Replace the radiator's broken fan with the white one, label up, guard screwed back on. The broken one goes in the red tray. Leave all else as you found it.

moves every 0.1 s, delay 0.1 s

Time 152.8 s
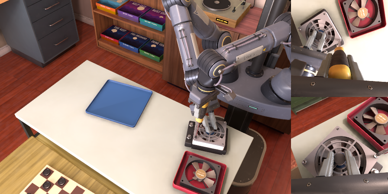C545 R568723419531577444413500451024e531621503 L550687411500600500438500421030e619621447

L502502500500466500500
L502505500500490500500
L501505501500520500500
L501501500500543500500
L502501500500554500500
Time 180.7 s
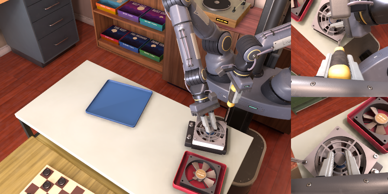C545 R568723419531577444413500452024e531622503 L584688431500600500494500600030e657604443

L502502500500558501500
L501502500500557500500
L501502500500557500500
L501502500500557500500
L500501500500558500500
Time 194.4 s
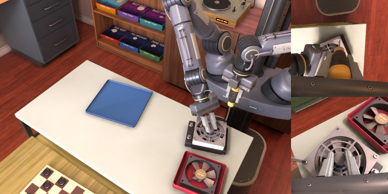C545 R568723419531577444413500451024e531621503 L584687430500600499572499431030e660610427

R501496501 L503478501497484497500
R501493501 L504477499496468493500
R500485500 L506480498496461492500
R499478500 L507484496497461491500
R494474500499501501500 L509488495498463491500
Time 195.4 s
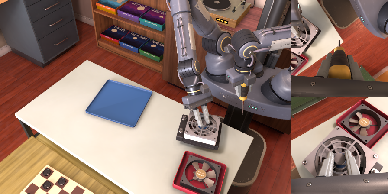C545 R556712418528577442410500456024e534617512 L590675424526596511589472537030e652610432

R460497497500506500500 L516507485507456492500
R460497497499506500500 L514508485508456492500
R458497496499506501500 L512508486509455494500
R460497495500506500500 L509509488510455496500
R459496493499506500500 L505509490511454498500
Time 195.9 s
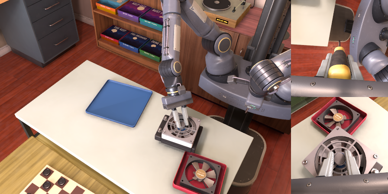C545 R535713416522577440406500466024e529621515 L597679417517589543533454582030e655612426

R460496493499506500500 L500510493511454499500
R460497492499505501500 L495511495511453501500
R461497491500505501500 L491512497511454503500
R460497489500505501500 L487514499511453505500
R462496488499505500500 L484513501509455506500
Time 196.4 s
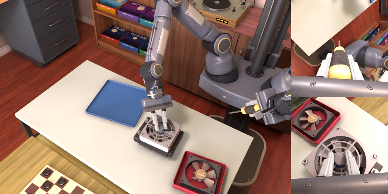C545 R511713411515577438403500476024e523627512 L593686414467576556461435566030e669610426

R462496487499505500500 L484513503507458507500
R462497488499505500500 L485511504505465507500
R462496487499505501500 L491507502503480504500
R461496486499505501500 L496501501501493501500
R462496486500505501500
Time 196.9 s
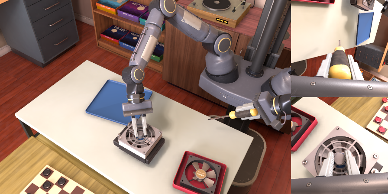C545 R493713405511577437401500483024e519634507 L587691414437568537441427535030e676607431

R463496486500505500500
R464497486499505500500
R466501488499505501500 L502499501
R477506492
R487510496 L503500501500500501500
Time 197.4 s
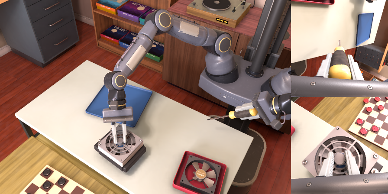C545 R474714398506577436400500491024e515644498 L587691414437568537441427535030e676607432

R496514499
R498514500 L502499501
R501510501
R501505502
R502502502
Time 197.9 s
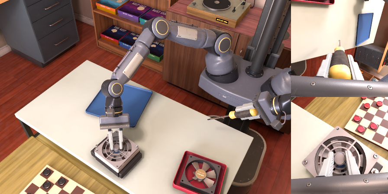C545 R472722397505577436400500491024e512651495 L587691414437568537442427535030e677607432

R501501501
hold
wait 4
R502501501
L500500501
hold
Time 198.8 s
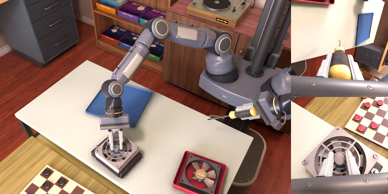C545 R472723397505577436400500491024e512651495 L587691414437568537442427535030e676607431

L501499501
hold
R501499501
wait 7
R501499501500500501522
R501499501500500500500
R501497502
R501489507
R502478514500499500500
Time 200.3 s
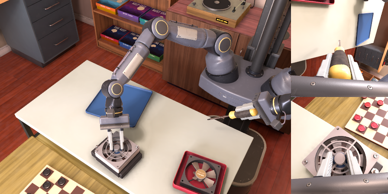C545 R472723398506577436400500491036e512651495 L587691414437568537442427535030e676607431

R509464522500494500500
R520458526500487500500
R540461523500484500500
R558470517500483500500
R567476512500483500500
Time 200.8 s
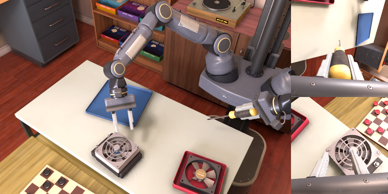C545 R487704409518577439404500471046e517636508 L587691415437568538442427535030e676607431

R567478511500483500500
R569478512500483499500
R568478512500484499500
R568478512500484500500
R568478512500483500500
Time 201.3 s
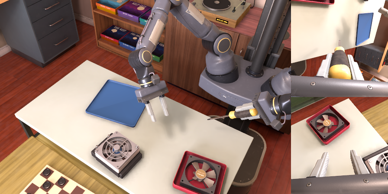C545 R518694414533577445415500448046e525626515 L587691414437568538442427535030e676607431

R568478513500483499500
R567479513500484499500
R567478513500484500500
R568479513500483500500
R568484510500483500500
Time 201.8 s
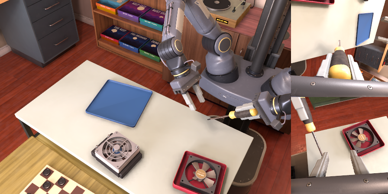C545 R552684419547577457433499426046e534617519 L587691414437568538442427535030e676607431

R566492507500484499500
R556509498500490499500
R543525491
R530530488
R521525490
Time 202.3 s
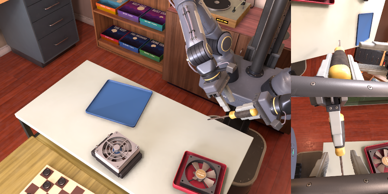C545 R580687418555577466448500415046e536616512 L587691414437568537442427535030e676607431

R513518493
R511514494
R506508497
hold
hold
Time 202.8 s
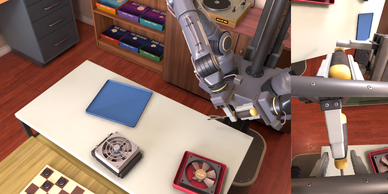C545 R586695415555576466447500415046e534619504 L587691414437568538442427535030e676607431

hold
hold
hold
R499498500
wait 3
R501500501500500500469
hold
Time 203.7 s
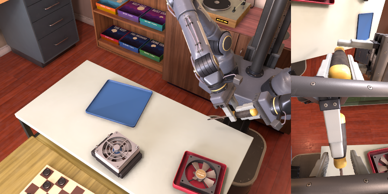C545 R586695415555576466447500415046e534619504 L587691414437568537442427535030e676607431

hold
hold
R500499501
hold
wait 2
L500499500500501500515
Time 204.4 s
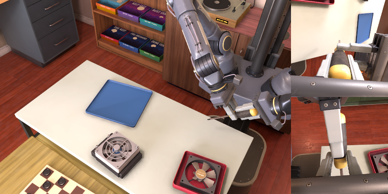C545 R586695415555576466447500415029e534619504 L587691414437568537442427535030e676607431

hold
hold
L501499501
hold
hold
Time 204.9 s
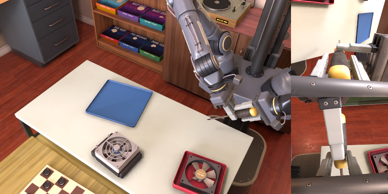C545 R586695415555576466447500415029e534619504 L587691414437568538442427535045e676608431

L504495499
L511488495
R495502504500501501500 L521478489
R486509508500502501500 L530468484
R469512513501511502500 L531469483496500493500
R451510516504525504500 L527478486489500480500
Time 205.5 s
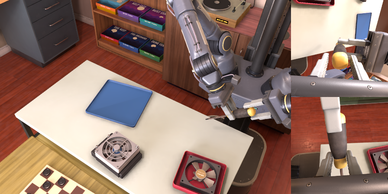C545 R583697416554577465446500416029e533619505 L594683410437568538442427535045e682606435

R436506519506536506500 L524486489483500470500
R431505520507539506500 L522489489480500467500
R430505521508540506500 L520490488481500468500
R431504522509540504500 L516491490484500472500
R431504523510541503500 L513492492487500478500
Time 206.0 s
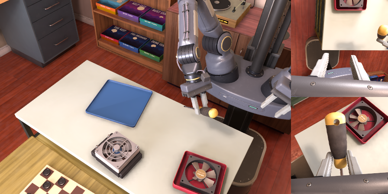C545 R552701426522585451409500459029e544610521 L607675403475596515418471550045e682604442

R431504523510540502500 L510494495491500485500
R431504524510541500500 L507496497494500490500
R433504525509540499500
R433504525509540498500
R434504525509540496500
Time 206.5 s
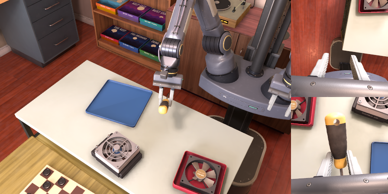C545 R513704440487593465407501537029e548608520 L611672400500600500414500552045e677603441

R434504525509541495500
R436504526508540494500
R436504526506541493500e475518478
R437504525505541492500
R440508524504541492500
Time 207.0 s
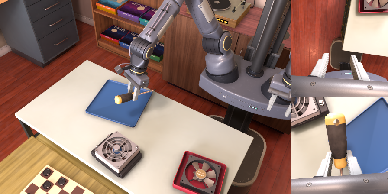C545 R483706452482598489449501586029e540613511 L611672400500600500414500552045e677603441

R445514521502542491500
R457526517501543491500
R473539511499541491500
R487547506499533493500
R496548503499519496500
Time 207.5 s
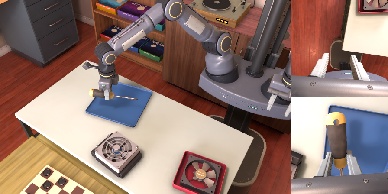C545 R458717462496600501521500598029e524630499 L611672400500600500414500552045e677603441

R501539500499507499500
R502531500
R502522500
R502514500
R501507500
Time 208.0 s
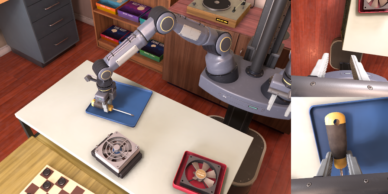C545 R457737462500600500539500592029e517641496 L611672400500600500414500552045e677603441

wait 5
R502499500
hold
hold
R502499500500500500510
R502499500500500500507
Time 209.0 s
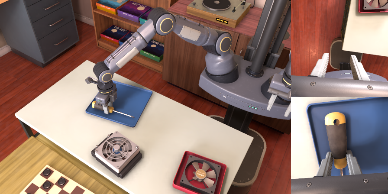C545 R457739462500600500538500592029e517641495 L611672400500600500414500552045e677603441

hold
hold
hold
hold
R501493501
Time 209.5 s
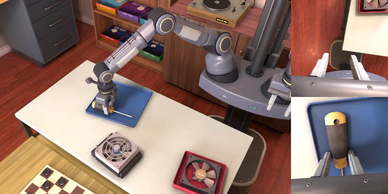C545 R457739462500600500538500592036e517641495 L611672400500600500414500552045e677603441

R501483501
R501469501
R500457500
R501452500
R501455500
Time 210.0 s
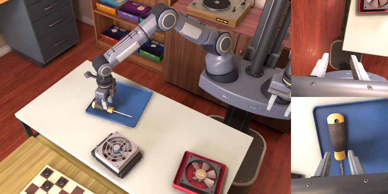C545 R457728462500600500538500592036e520636497 L611672400500600500414500552045e677603441

R501465501
R501475501
R501485501
R501492500
hold
